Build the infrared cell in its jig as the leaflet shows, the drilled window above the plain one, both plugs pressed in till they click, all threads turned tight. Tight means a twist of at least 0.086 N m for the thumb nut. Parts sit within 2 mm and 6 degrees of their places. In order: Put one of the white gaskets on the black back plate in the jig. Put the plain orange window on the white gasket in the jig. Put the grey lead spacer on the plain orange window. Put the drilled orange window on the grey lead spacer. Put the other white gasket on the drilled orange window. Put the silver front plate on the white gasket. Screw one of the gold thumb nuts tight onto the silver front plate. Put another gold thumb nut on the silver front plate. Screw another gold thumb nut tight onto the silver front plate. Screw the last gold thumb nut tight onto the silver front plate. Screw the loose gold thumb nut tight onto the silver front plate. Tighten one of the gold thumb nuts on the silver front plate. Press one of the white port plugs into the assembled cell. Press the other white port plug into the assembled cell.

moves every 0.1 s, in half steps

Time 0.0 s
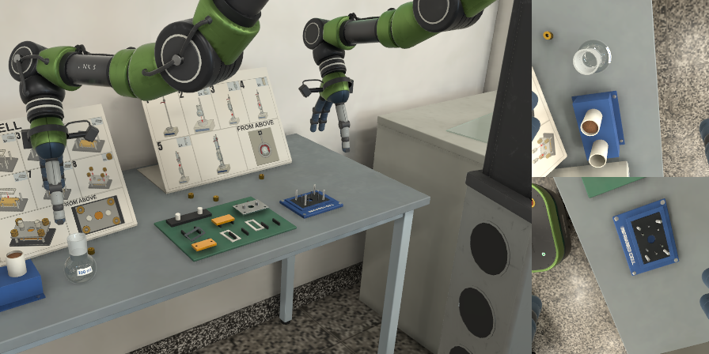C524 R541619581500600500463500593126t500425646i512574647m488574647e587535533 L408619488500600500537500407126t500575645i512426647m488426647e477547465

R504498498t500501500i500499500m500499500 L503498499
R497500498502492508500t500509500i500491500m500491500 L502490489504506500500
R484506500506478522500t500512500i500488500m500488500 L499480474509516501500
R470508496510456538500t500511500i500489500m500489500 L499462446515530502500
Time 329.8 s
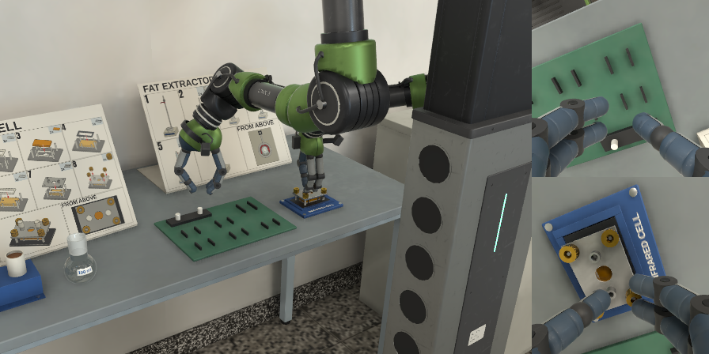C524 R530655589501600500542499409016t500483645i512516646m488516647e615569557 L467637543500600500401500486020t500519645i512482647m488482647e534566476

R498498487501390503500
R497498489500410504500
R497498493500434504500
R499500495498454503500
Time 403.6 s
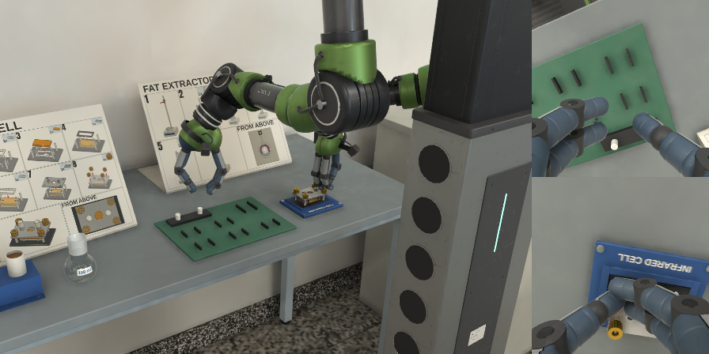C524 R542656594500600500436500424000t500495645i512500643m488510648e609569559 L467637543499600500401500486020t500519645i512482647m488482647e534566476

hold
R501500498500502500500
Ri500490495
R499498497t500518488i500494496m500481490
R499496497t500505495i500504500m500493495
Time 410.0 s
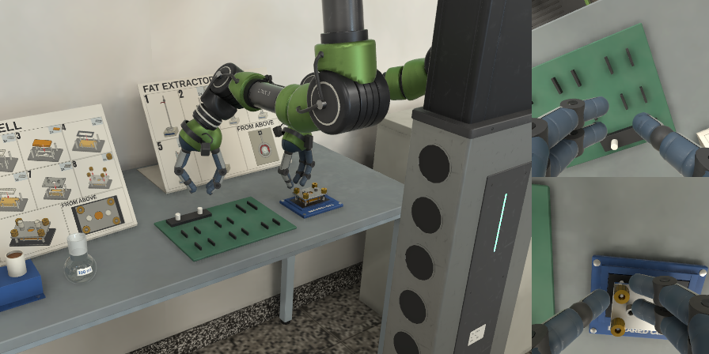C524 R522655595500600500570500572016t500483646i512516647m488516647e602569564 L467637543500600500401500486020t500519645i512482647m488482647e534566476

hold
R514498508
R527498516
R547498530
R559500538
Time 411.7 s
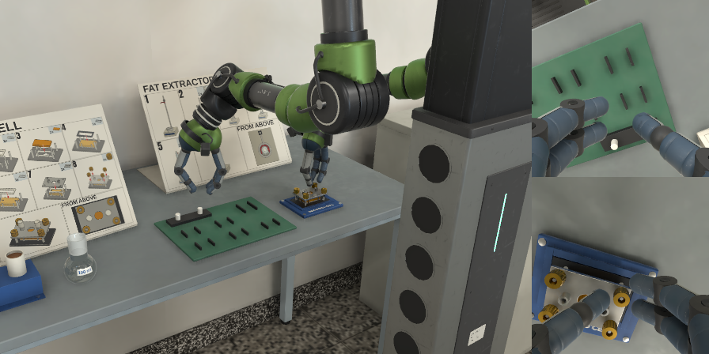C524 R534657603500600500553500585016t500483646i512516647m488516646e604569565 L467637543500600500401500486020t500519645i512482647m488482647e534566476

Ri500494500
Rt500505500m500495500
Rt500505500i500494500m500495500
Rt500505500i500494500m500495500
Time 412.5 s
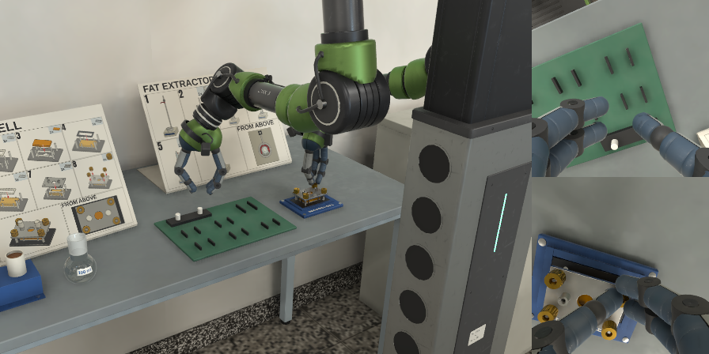C524 R534657603500600500553500585000t500493646i512505647m488509647e603569565 L468637543499600500401499486020t500519645i512482647m488482647e534566476

Rt500518490i500485493m500484493
Rt500524486i500481490m500480490
Rt500523486
hold
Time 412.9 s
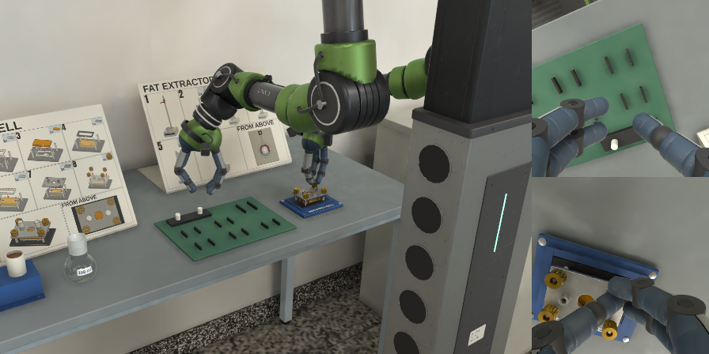C524 R534657603500600500553500585000t500494645i512499644m488509647e603569565 L467637543499600500401500486020t500519645i512482647m488482647e534566476

R503500499500522500500
R503498502500558500500
R505498503500592500500
R508498502500612500500m500479490
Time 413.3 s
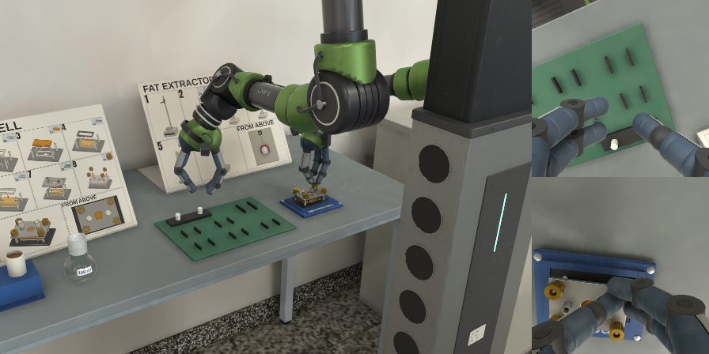C524 R534657603501600500568499574000t500494645i512499644m488509647e607569562 L467637543500600500401500486020t500519645i512482647m488482647e534566476

R509498501500618500500
R511500497502618501500t500522487
R511500497502614501500
R510500499502606501500
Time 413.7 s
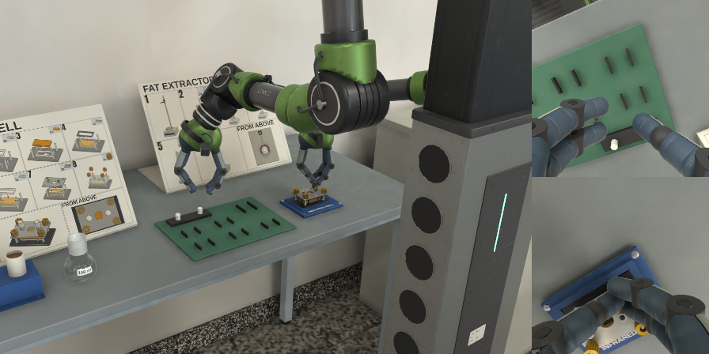C524 R535657604502600500600498506000t500494645i512499644m488509647e615569555 L467637543500600500401500486020t500519645i512482647m488482647e534566476

R508500498502594501500
R507500500503564502500
R504500500503534502500
hold
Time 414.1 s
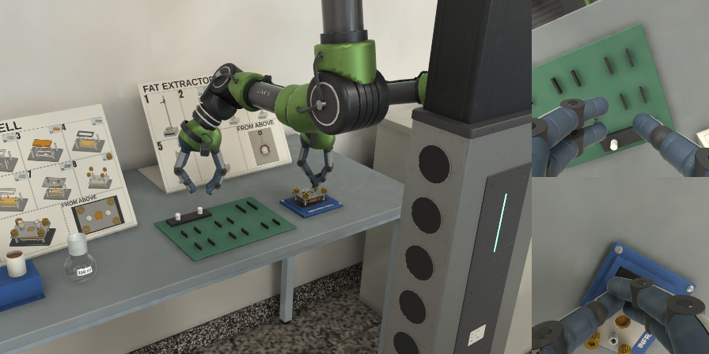C524 R536657603500600500593500464000t500495645i512499644m488509647e619569553 L467637543500600500401500486020t500519645i512482647m488482647e534566476

hold
hold
hold
R505498503t500520489i500489494m500482491
R505496503t500508495i500500498m500492495
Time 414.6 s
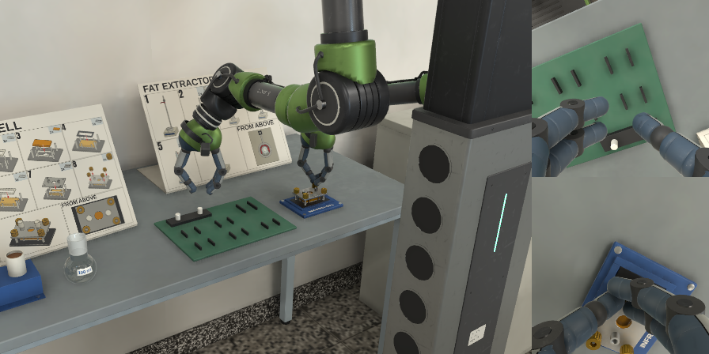C524 R536657603500600500593500462000t500495645i512499644m488509647e619569553 L467637543500600500401500486020t500519645i512482647m488482647e534566476

R505492503t500494500i500513502m500503499
R503492502t500488501i500514501m500507499
R503492499i500513502m500510501
R501494498m500506501
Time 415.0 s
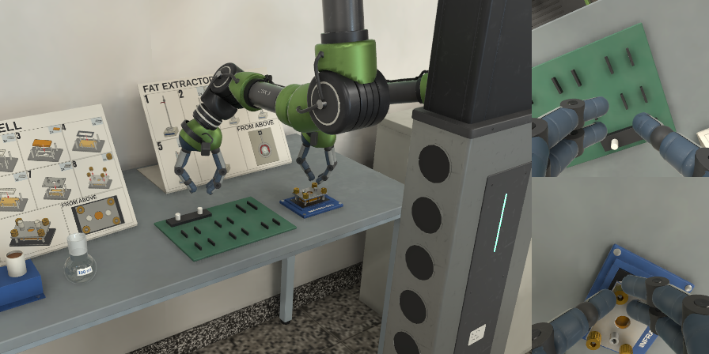C524 R536656604500600500593500462010t500486645i512511646m488513646e620569553 L468637543499600500401499486020t500519645i512482647m488482647e534566476

R501494498
hold
Ri500501500
hold
hold
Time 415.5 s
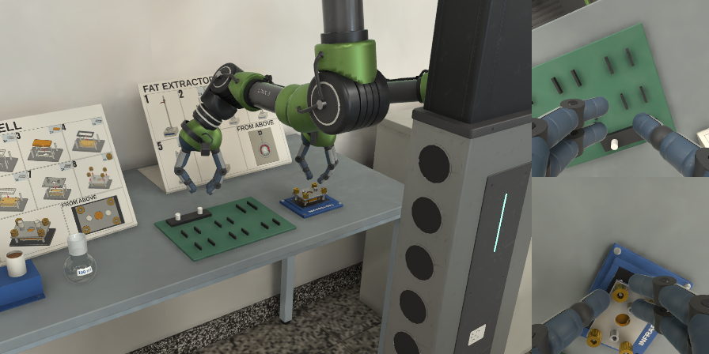C524 R536655604500600500593500462016t500483646i512515647m488516647e620569552 L467637543499600500401500486020t500519645i512482647m488482647e534566476

R511480504500504500500t500498500i500503500m500502500 L498506515504460498500
R524462514500506500500 L495514532508422498500
R552448531500512500500i500502500m500502500 L489522554513394498500
R577448546500514500500 L485528568515386502500
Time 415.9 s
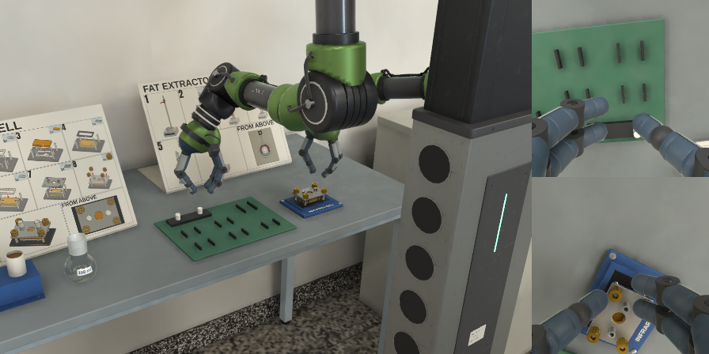C524 R540650606500600500591500459019t500481646i512518647m488517647e622568550 L467639548500600504412502452020t500519645i512482647m488482647e529568483

R598454558500516500500 L484536581519384504500
R608462564500514500500 L484540586518382509500
R612466567500514500500 L486546582517382510500
R613468568500514500500 L488548572512382512500
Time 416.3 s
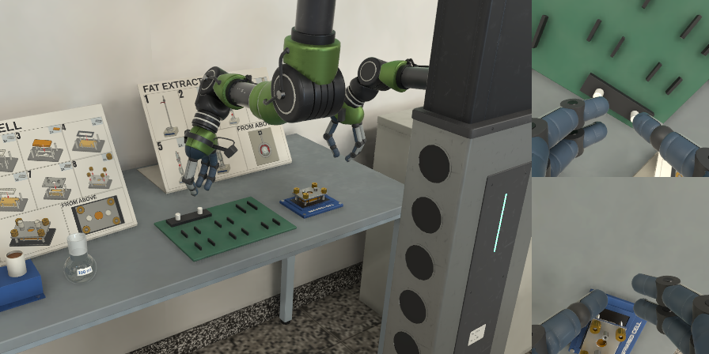C524 R557643617500600500587500451020t500481646i512518647m488518647e624567542 L464646562490599512463508407020t500519645i512482647m488482647e518569499

R613470568501514498500 L489548554508382510500
R610472566501514498500 L493542535503388507500
R593476555501514498500 L497528517501422505500
R572480543501512498500 L500512504499458502500
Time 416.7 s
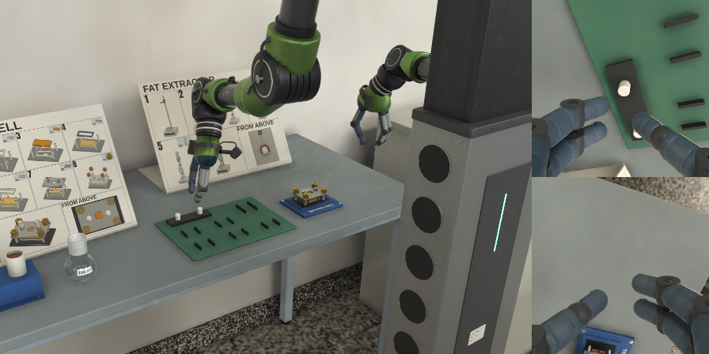C524 R575638628499600499583500444020t500481646i512518647m488518647e618567538 L462654570479598505525510404020t500519645i512482647m488482647e510567514

R544488524501508498500
R522494511
hold
hold
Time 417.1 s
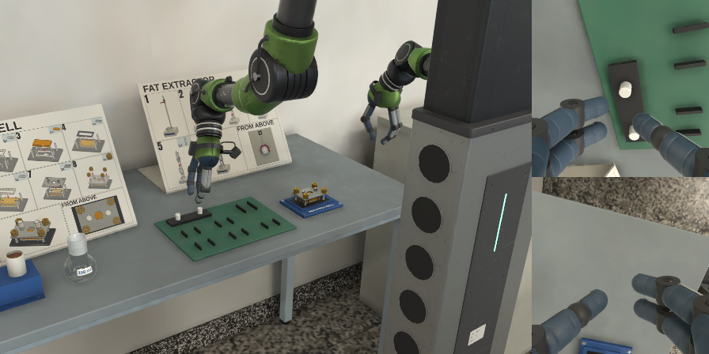C524 R581637631500600500581500441020t500481646i512518647m488518647e616567538 L462654570478598503531510406020t500519645i512482647m488482647e509566515

hold
hold
R501498498
L501508498t500498499i500502499m500502499
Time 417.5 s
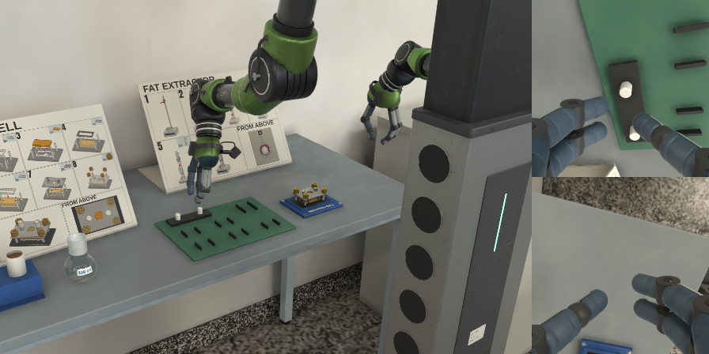C524 R581637631500600500581500441020t500481646i512518647m488518647e617567538 L462654570478598503531510406020t500519645i512482647m488482647e509566515

L501524498502500501500t500495498i500504499m500504499
L501536498t500499500i500501500m500501500
L501536498t500497499i500502499m500502499
L501532498t500495499i500504499m500504499
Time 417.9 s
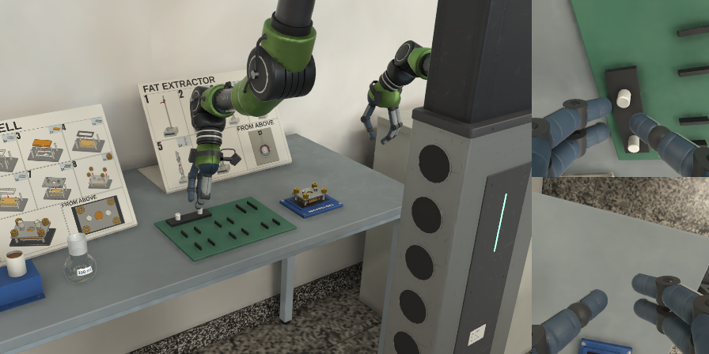C524 R581637631500600500581500441020t500481646i512518647m488518647e617567538 L462659570478597504531511406015t500516645i512484646m488484646e508566517

L501526498t500501501i500499501m500499501
L501520498
hold
Lt500496500i500504500m500504500
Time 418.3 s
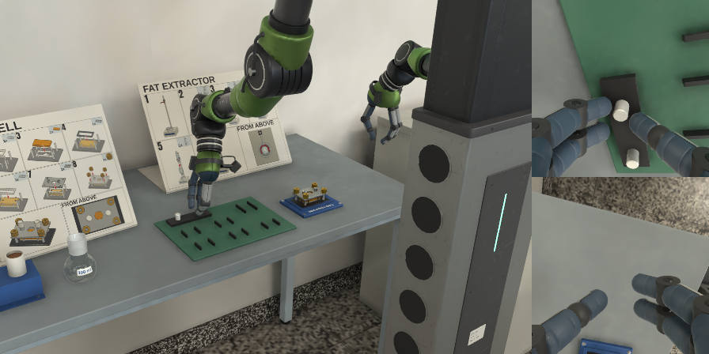C524 R581637631500600500581500441020t500481646i512518647m488518647e617567538 L462663570478597504531511406015t500516645i512484647m488484647e507565519

Li500505500m500505500
Lt500495500i500505500m500505500
Lt500496500i500505500m500505500
Lt500501500i500501500m500505500
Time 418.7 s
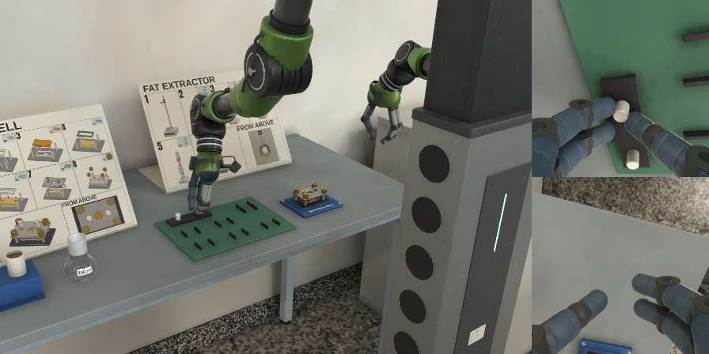C524 R581637631500600500581500441020t500481646i512518647m488518647e617567538 L462663570478597504531511406006t500512645i512488647m488489647e507565519

Lm500505500
Li500500499m500505500
Lt500495499i500505499m500502499
Lt500491497i500508497m500504497
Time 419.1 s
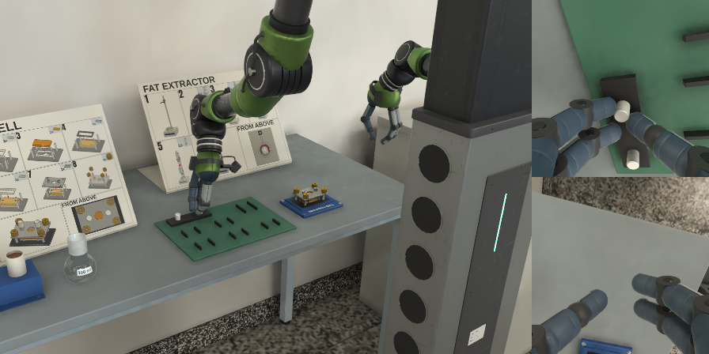C524 R581637631500600500581500441020t500481646i512518647m488518647e617567538 L462663570478597504531511406004t500513645i512488647m488495647e507565519

Lt500488495i500510496m500505496
Lt500490496i500510496
Li500511496
Lt500493497i500512495m500501500
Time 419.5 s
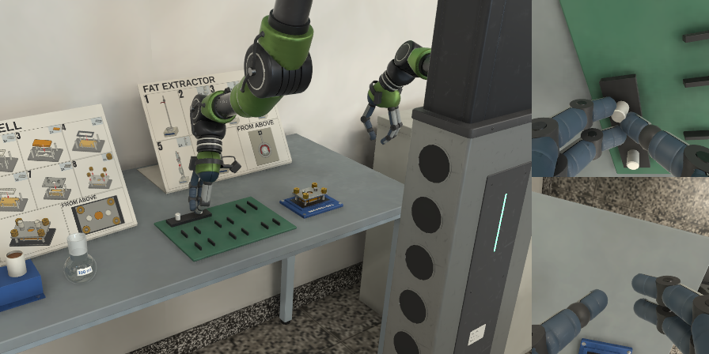C524 R581637631500600500581500441020t500481646i512518647m488518647e617567538 L462663570478597504531511406000t500509644i512488647m488498643e507565519

hold
L501494498
L501486498
L501478498
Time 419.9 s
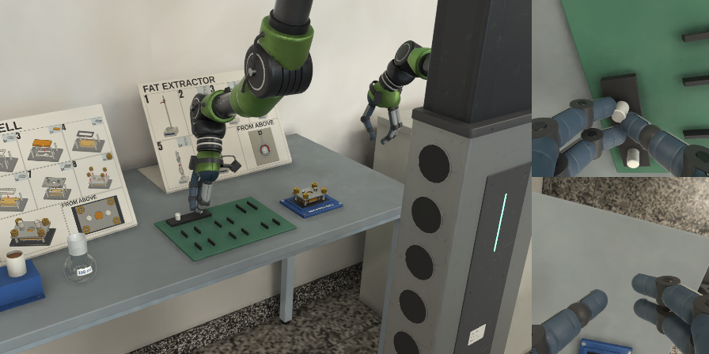C524 R581637631500600500581500441020t500481646i512518647m488518647e617567538 L462662570478597504531511406000t500509644i512488647m488498644e507565518

L501474498
L504468500502482501500
L512458503502450501500
L531448511502422501500
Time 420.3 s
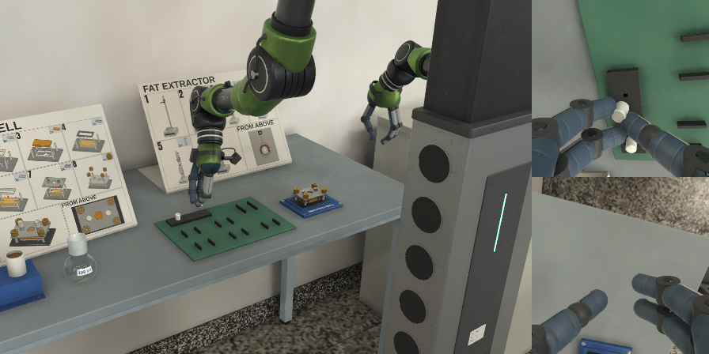C524 R581637631500600500581500441020t500481646i512518647m488518647e617567538 L463657570477597502541512409000t500509644i512488647m488498644e508566517

L560442520502406501500
L589450530504400500500
L612468534503398502500
L622486538503398502500
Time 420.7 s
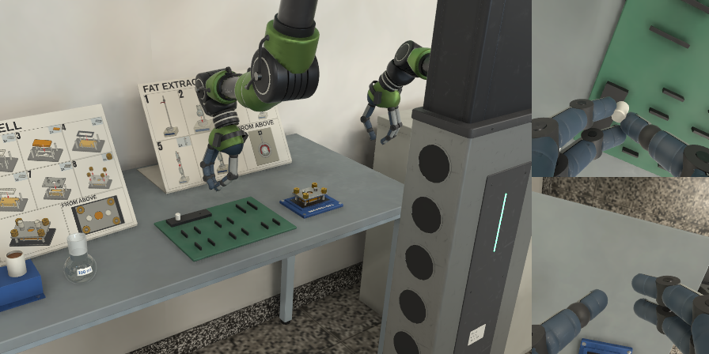C524 R581637631500600500581500441020t500481646i512518647m488518647e617567538 L473649574477597493579514440000t500509644i512488647m488498644e511566515

L626496538503398502500
L625500540505398503500
L626500538505398503500
L626500538502398504500t500494498i500513495
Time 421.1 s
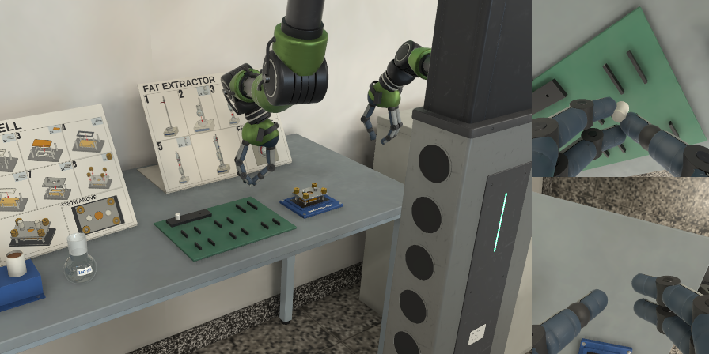C524 R581637631500600500581500441020t500481646i512518647m488518647e617567538 L497648581483597481598518503000t500509644i512488647m488498644e515567513

L625500540502398504500
L625504540502398504500
L624506539502398504500
L608516534501398503500
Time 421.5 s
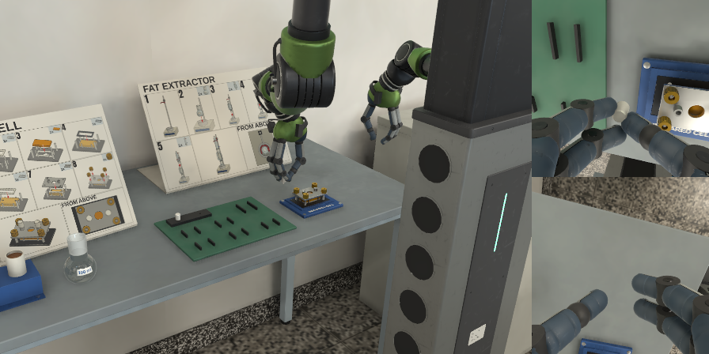C524 R581637631500600500581500441020t500481646i512518647m488518647e617567538 L518649588494596473579521558000t500510645i512489647m488498644e519568510

L581528525501398503500
L549532515502416501500
L524522507
L508510502503478499500
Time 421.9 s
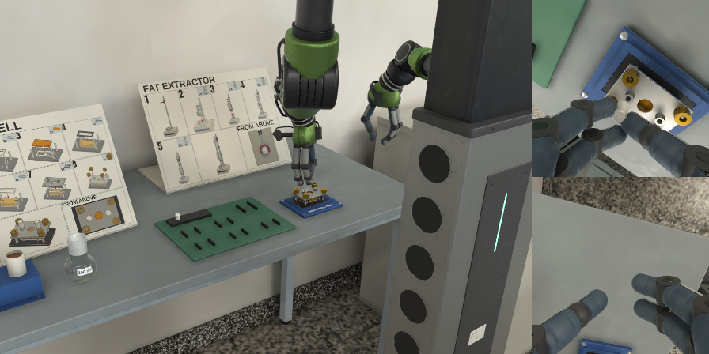C524 R581637631500600500581500441020t500481646i512518647m488518647e617567538 L529653591506596472543522587000t500510645i512489647m488498644e521568509

hold
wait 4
L499498497
hold
hold
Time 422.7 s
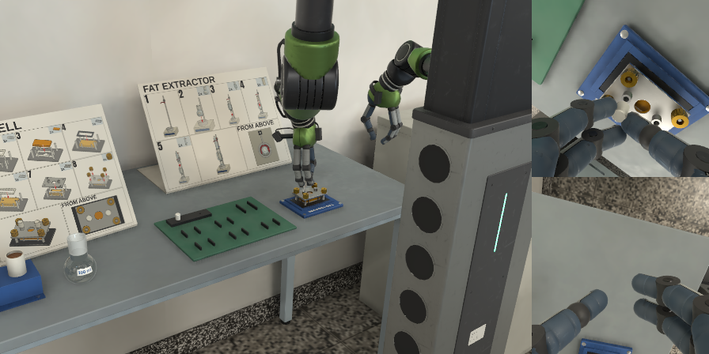C524 R581637631500600500581500441020t500481646i512518647m488518647e617567538 L530653592508596474538522590000t500510645i512489647m488498644e521568509

hold
L501504498501502503500t500491496i500515493m500503498
L502508497500502507500t500484492i500520490m500509496
L502510497t500481490i500523488m500511494
L501510498
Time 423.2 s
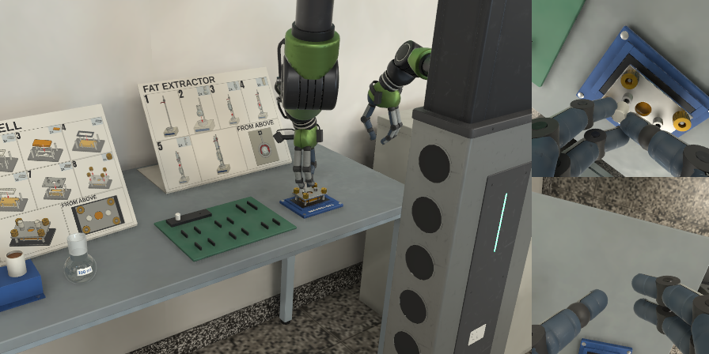C524 R581637631500600500581500441020t500481646i512518647m488518647e617567538 L530655591505596474538523589000t500508644i512489647m488502642e521568509

L501512498m500508496
L501512498
L500514496i500524488
L500516496
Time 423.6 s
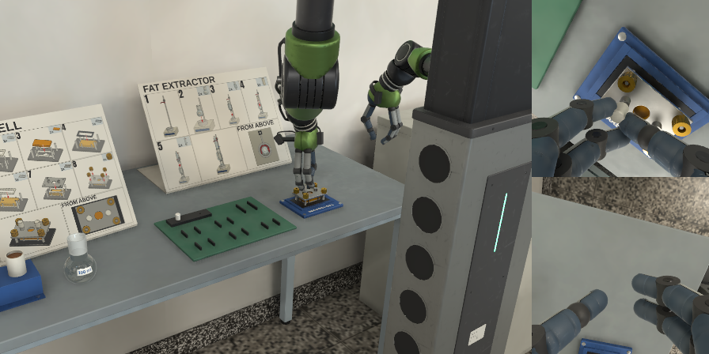C524 R581637631500600500581500441020t500481646i512518647m488518647e617567538 L530656592504596474538523590000t500508643i512489647m488502642e521568510

L500518493
L500520493
L500518493t500484492i500525487
hold
